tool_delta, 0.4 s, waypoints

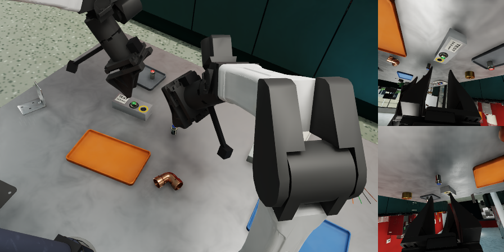R 44 551 525, -47 74 48, -68 3 -73, 38. L -90 545 613, 54 83 -13, 19 3 98, 38. Camera 624, 8 73 68, 99 -11 0

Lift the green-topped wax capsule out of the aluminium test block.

R501500502 L503499501501500500499
